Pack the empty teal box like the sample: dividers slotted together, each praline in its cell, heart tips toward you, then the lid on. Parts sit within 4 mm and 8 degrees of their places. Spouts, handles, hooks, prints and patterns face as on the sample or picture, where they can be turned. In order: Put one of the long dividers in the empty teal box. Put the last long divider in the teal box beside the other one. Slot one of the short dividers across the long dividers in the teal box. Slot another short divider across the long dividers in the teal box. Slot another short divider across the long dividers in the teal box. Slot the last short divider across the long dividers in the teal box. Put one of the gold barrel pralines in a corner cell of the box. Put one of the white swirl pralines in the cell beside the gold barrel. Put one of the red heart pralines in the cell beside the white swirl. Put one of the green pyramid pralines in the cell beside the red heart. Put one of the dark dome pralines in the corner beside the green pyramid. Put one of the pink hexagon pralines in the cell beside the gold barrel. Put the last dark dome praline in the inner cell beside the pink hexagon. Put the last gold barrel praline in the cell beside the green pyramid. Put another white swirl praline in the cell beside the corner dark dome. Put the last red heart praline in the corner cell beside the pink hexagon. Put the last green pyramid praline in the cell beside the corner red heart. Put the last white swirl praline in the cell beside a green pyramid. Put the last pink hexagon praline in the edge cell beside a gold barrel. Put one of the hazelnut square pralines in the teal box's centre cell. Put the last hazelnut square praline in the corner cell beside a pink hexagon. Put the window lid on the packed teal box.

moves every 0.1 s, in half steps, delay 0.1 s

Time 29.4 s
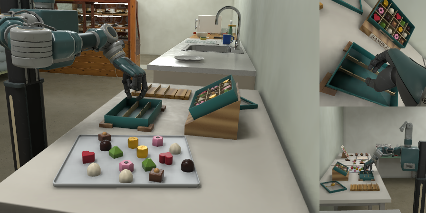C517 R478574520499600496596500473020t515529625i524564625m506564626r490541565l478539559e419525454

R542484602
R542488602502496499500
R542492602
R543494600502496499500
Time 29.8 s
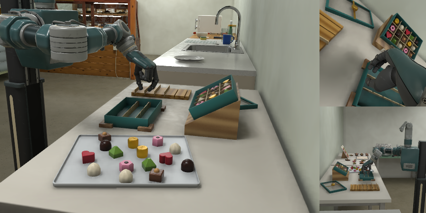C517 R487570541499600497597500475020t515529625i524564625m506564626r490540566l479539559e438524469

R543496600
R542500602502496499500
R542504602
R542506602502496499500
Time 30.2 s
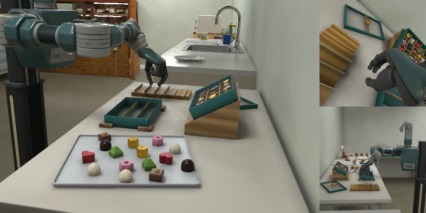C517 R497570564499600498598501478020t515529625i524564625m506564626r490540566l479539559e450523488

R542508599
R539512589502498499500e525512586
R532516579503498498500e517516575
R524520559e510520556
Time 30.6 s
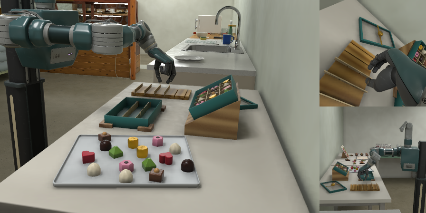C517 R506572583498600499598501479020t515529625i524564625m506564626r490540566l479539559e458524507

R514520536502498499500
R505514516
R500506504
hold
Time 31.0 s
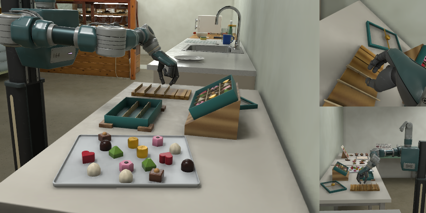C517 R509576590499600500598501480020t515529625i524564625m506564626r490540566l479539559e459526516

hold
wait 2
R496498498
hold
hold
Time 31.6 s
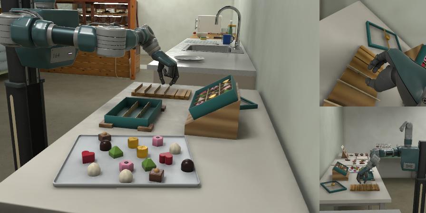C517 R509576590499600500598501480020t515529625i524564625m506564626r490540566l479539559e459527516

hold
R500516500t500504500i500497500m500497500
R500532500t500506500i500495500m500494500
R497534499t500506500i500495500
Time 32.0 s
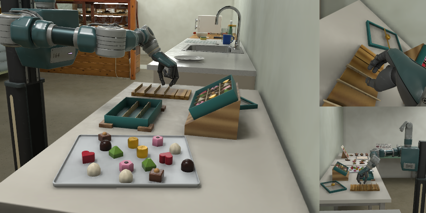C517 R509578590499600500598501480016t515531625i524562626m506562626r490540566l479539559e459527515

R497522499t500505500i500494500m500494500
R497512499t500505500i500494500m500494500
R498504501t500505500i500494500m500494500
Rt500505500i500494500m500495500
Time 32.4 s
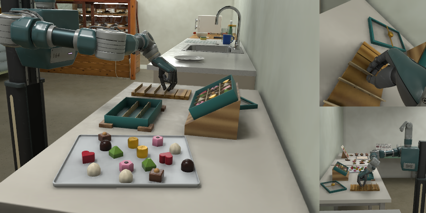C517 R509582590499600500598501480002t515538625i524555626m506555626r490540566l479539559e459529515

Rt500503499i500498499m500498499
Rt500503498i499499498r500500499l500500499
Ri499499498r500501498l500500498
Ri500500499
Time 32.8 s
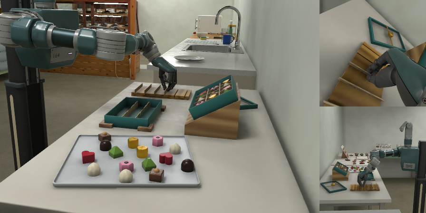C517 R509582590499600500598501480000t515538625i524553626m506553626r490540565l479539559e459529515

Rr500501498l500500498
R497498499
R497496499
R498488501
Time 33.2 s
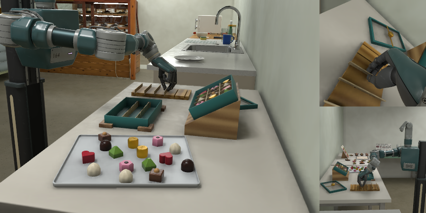C517 R509582590499600500598501480000t515539624i524554626m506554626r490541563l478539557e459529515

R498482501
R498478501
R498476497499502498500
R494470487499508498500
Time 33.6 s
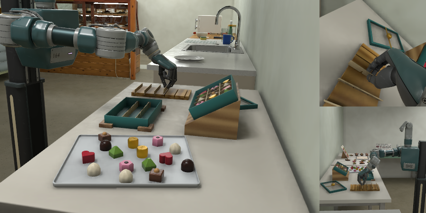C517 R509578590499600500598501480000t515539624i524554626m506554626r490541563l478539557e459528515

R490466478500516500500
R483466466500524500500
R479472456500532500500e498480482
R477478450500536500500e499470479
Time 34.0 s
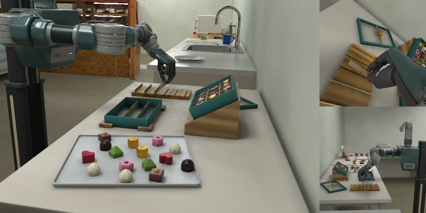C517 R507573586500600500596500470000t515539624i524554626m506554626r490541563l478539557e459524513

R478480448500538500500
R475484447500538500500
R475488447501540502500e494466480
R476490449498540501500t501502500i499498499m500498499e494452483
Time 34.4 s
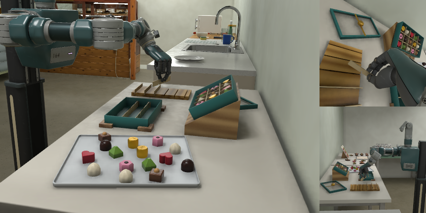C517 R502568574500600501583500444000t515539624i524554626m506554626r490541563l478539557e458520509

R478490448498538501500e491454479
R476494449500538500500e492478477
R477494446500538500500e491480475
R475496447498538501500e490476478
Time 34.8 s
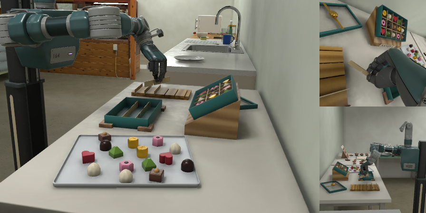C517 R498567563500600501564500423000t516538625i524554625m506553626r490541563l478539557e456512504

R476496449498540501500e490480478
R476496449501540502500e491494475
R476498449501538502500e489492472
R476500449500538500500e488478477
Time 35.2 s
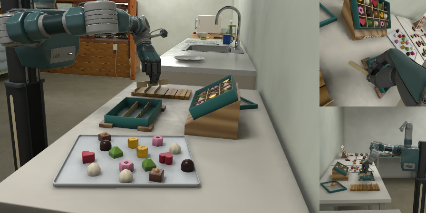C517 R493566552500600501540501408000t516538625i524554625m506553626r490541563l478539557e455509499

R476500449498538501500e486470478
R476502449498538501500e484470475
R476504449500538500500e482470476
R478506448500540500500e482472476
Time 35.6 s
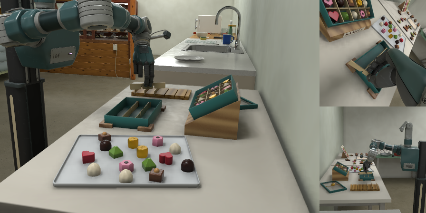C517 R488566541500600501514501401000t516538625i524554625m506553626r490541563l478539557e452503494

R476508449500538500500e481472479
R480514454500534500500e485474484
R482516461498528501500e486474490
R488522477499520503500e493486497
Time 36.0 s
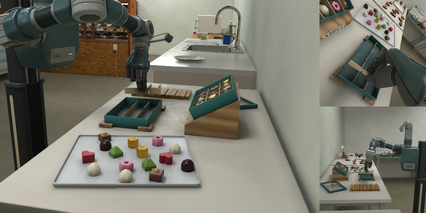C517 R485568531500600501490501400000t516538625i524554625m506553626r490541563l478539557e448497489

R492524488501512502500e498496501
R496516498500504500500
hold
hold
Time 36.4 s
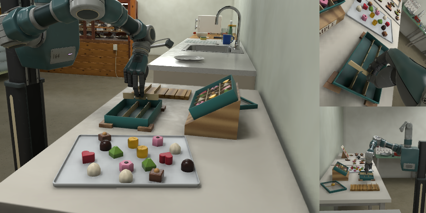C517 R483573528500600501481501402000t516538625i524554625m506553626r490541563l478539557e447495489

hold
hold
hold
R499500503
R500500504
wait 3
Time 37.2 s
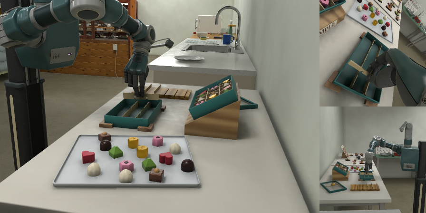C517 R483573528500600501481501402000t516538625i524554625m506553626r490541563l478539557e447495490

R498502501499496498500
R499504503497492495500
R498508504t500503499i500499500
R498510504500498496500
R497510502
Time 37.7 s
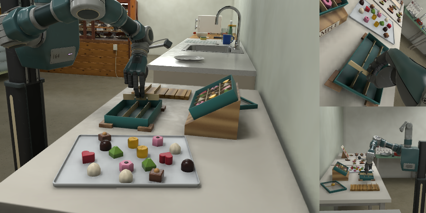C517 R483573528502600499484500401000t516538625i524554626m506553626r490541563l478539557e447495490

R497506502500500500500
R497506502500500507500
R501508502501500509500
R503508501501500509500
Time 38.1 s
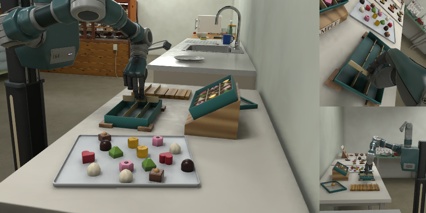C517 R483575528501600500484500401000t516539624i524554626m506553626r490541563l478539557e447496490

R503506501503500508500
R501502502500500504500
hold
hold
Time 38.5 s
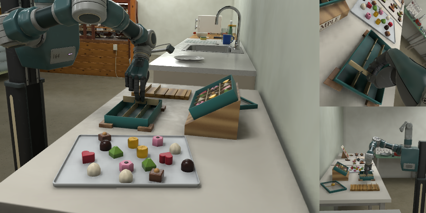C517 R483577528496600501484500401000t516539624i524554626m506553626r490541563l478539557e448498490

R498508504498498497500
R498516504494494494500
R498520504
R499516503
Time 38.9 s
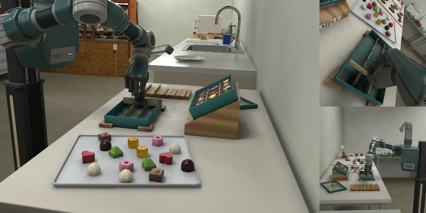C517 R483578528498600499486498401000t516539624i524554626m506553626r490541563l478539557e449498491

R498512501
R497508499
R498506504
R499504506
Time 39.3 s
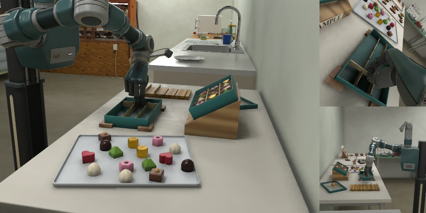C517 R483581528498600498487498401000t516539624i524554626m506553626r490541563l478539557e449500491

R500504504
R500504500
hold
hold
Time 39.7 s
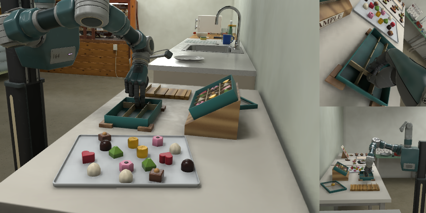C517 R483582528498600498487498401000t516539624i524554626m506553626r490541563l478539557e450501492

R498500501
hold
hold
hold
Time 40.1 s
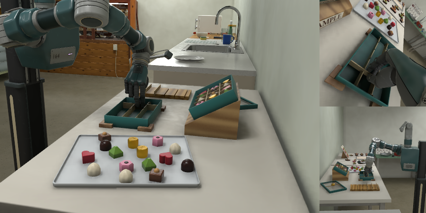C517 R483582528498600498487498401000t516539624i524554626m506553626r490541563l478539557e450501491

R498504504498500501500t500505499i499497499m500498499r500500499l501500499
R498508504496500500500r500500498l501501498
Rt500506498i499496498m500497498r500500497
Rl500501498
Rm500497499r500501498
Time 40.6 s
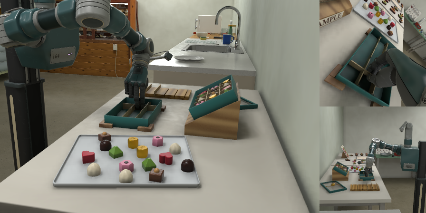C517 R483583528498600496487496401000t515539624i523554626m506553625r490541561l479540555e450501493

hold
Rt500504499i500498499m500498499
Rt500501500i500499500m500499500r500499500
Rt500499500i500501500m500501500r500499501
Rt500499500i500501500m500502500
Rt500498500i500502500m500502500
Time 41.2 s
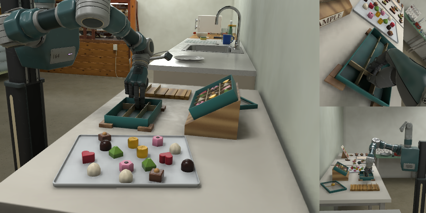C517 R483583528498600496487496401000t515539624i524554625m507553625r490541559l478541554e450501493

Rt500498500i500503500m500503500
Rt500495500i500506500m500507500r500500501l500500501
Rt500493500i500508500m500509500r500500502l500498503
Rr500499503l500499504
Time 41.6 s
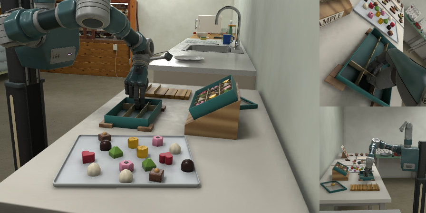C517 R483583528498600496487496401007t515535624i524558625m507557625r490541560l478541554e450501493

Rr500499503l501499504
Rr500500502l501500502
Rr500500502l500500502
Rr500500502l500500501
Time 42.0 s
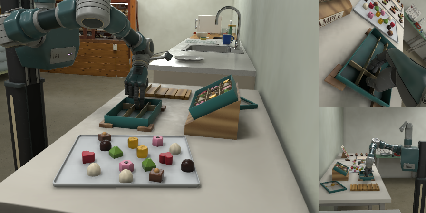C517 R483583528498600496487496401019t515530624i524564625m507564625r490540564l479539558e450501493

hold
hold
R499498503
R499494503
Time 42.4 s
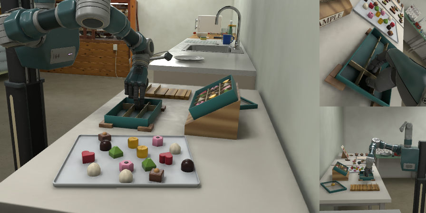C517 R483583528498600496487496401019t515530624i524564625m507564625r490540566l479539559e450501493

R499482503
R499470503
R503462515500490500500
R506458532500480500500
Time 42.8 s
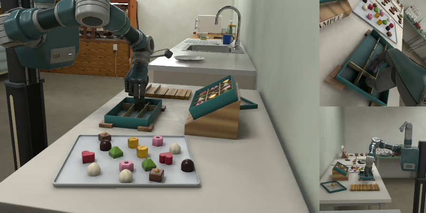C517 R483580528498600496487496401019t515530624i524564625m507564625r490540566l479539559e450500492

R510464548500470500500
R513472556500464500500e508494523
R513482561500460500500e513514520
R512486559502460499500e514526515
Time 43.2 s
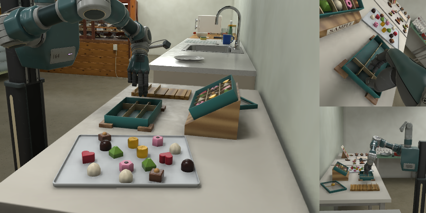C517 R485574535499600496503496400019t515530624i524564625m507564625r490540566l479539559e450496497

R512490559502462499500e514530515
R512492559502462499500e514528517
R512494559500462500500e514532517
R512494559500460500500e514534517
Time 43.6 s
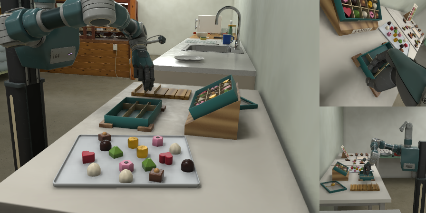C517 R488571548500600497533497406019t515530624i524564625m507564625r490540566l479539559e453501500

R512494559500460500500e512530518
R512496559502462499500e510516522
R512498559503462501500e507504522
R512498559503460501500e506502524
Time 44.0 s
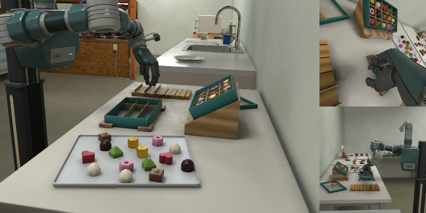C517 R491570559500600497556497417019t515530624i524564625m507564625r490540566l479539559e456506504

R514498558500460500500e506512517
R513500556500462500500e509526521
R513502556500462500500e507522519
R512504559502462499500e505514516
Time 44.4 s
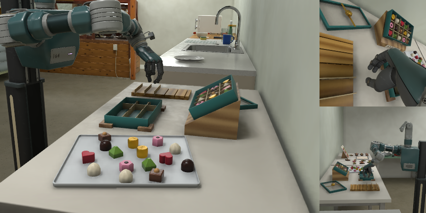C517 R494569572500600498578499438019t515530624i524564625m507564625r490540566l479539559e457508509

R512506559502462499500e505518516
R511508557501462502500e506532517
R510512553501464502500e505532511
R510514548502468499500e504534509
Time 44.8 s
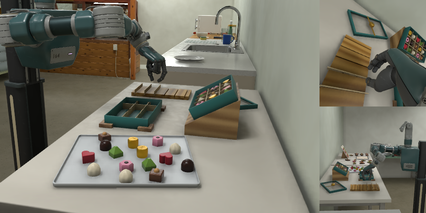C517 R497571584500600498592500462019t515530624i524564625m507564625r490540566l479539559e458513513

R507518536502474499500e504544509
R505520526500482500500
R500514512
hold
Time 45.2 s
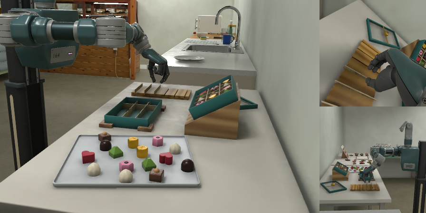C517 R499574591500600499598500479019t515530624i524564625m507564625r490540566l479539559e459520516

hold
hold
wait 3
R499500498
hold
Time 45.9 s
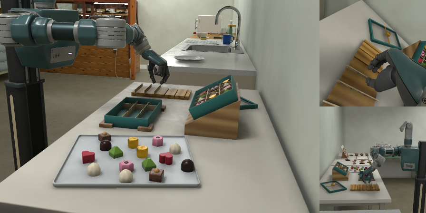C517 R499575592500600499598500481019t515530624i524564625m507564625r490540566l479539559e459520516

R497500499
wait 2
R497516499503500501500t500505500i500495500m500495500e498530494
R496534500e497552492
R494536499t500505500i500495500m500495500e497548495
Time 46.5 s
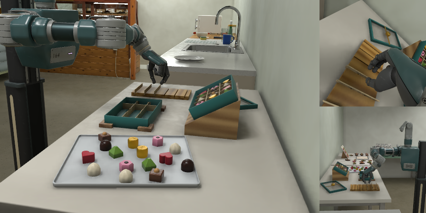C517 R499576592500600499598500481017t515531624i524563625m507563625r490540566l479539559e459522515

R497522499t500505500i500495500m500494500
R497512499t500505500i500495500m500495500
Rt500505500i500495500m500494500
R498500501t500505500i500494500m500495500
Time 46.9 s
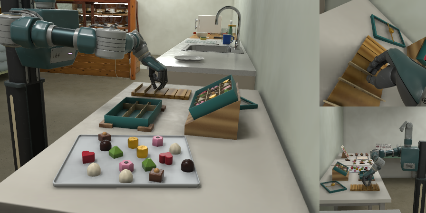C517 R498582592499600500598501481005t515537625i524557626m507557626r490540566l479539559e459528515

Rt500502499i500499499m499499499
Rt500503499i499499499m499499499r500500499l500500499
Ri499500499r500501498l500500498
R498498501m500499499
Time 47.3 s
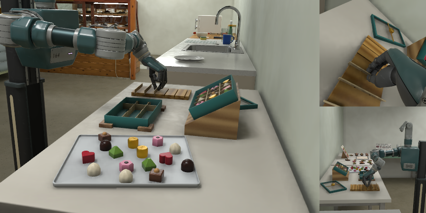C517 R498582592499600500598501481000t515539625i524554625m506554626r490540566l479539559e459529515

Rr500500498l501500498
hold
R497496499
R497490499
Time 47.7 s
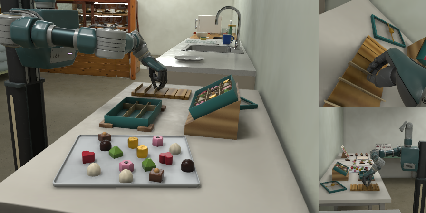C517 R498582592499600500598501481000t515539625i524554626m506554625r490540563l479539557e459528515

R498482501
R498478501
R498476497500502500500
R496470486500508500500
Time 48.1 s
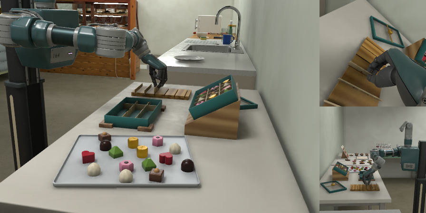C517 R498579592499600500598501481000t515539625i524554626m506554625r490540563l479539557e459527515

R493466474500516500500e500474488
R487468458500524500500e498472478
R485472448500532500500
R484476439500536500500
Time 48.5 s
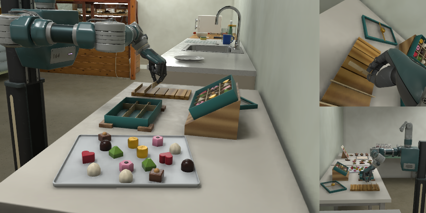C517 R497573588499600500596501473000t515539625i524554626m506554625r490540563l479539557e459522512

R483480437500538500500e492462469
R484486434500540500500e492452472
R483488437498540501500e492466472
R483490437499538503500e490466473
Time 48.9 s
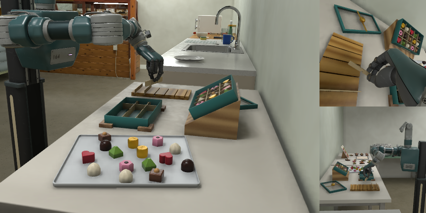C517 R494568574500600501584500446000t515539625i524554626m506554625r490540563l479539557e457516506

R483492437498538501500e488468470
R485492436500538500500e488480470
R483494437500538500500e487482468
R483496437500538500500e484466472
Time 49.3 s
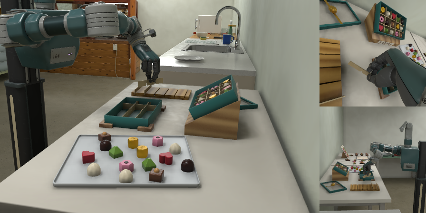C517 R491567561500600501566501425000t515539625i524554626m506554625r490540563l479539557e455510500

R483496437498540501500e481448479
R486496438498540501500e478442476
R486498438500538500500e475442480
R483500437501538502500e474444481
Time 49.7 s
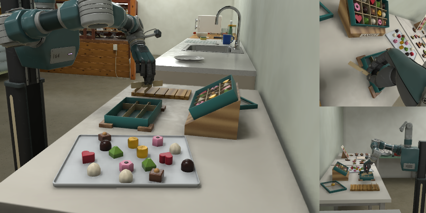C517 R488566547500600500543500410000t515539625i524554626m506554625r490540563l479539557e451501495

R483500437501538502500e475450483
R483500437498538501500e479470478
R483504437498538501500e480492470
R484508439500538500500
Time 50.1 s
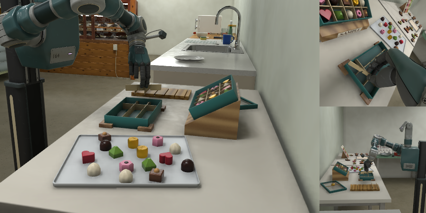C517 R485566534500600501517501401000t515539625i524554626m506554625r490540563l479539557e446491490

R484508439500538500500
R486512445498536501500
R487516454498530501500
R492522472500520500500
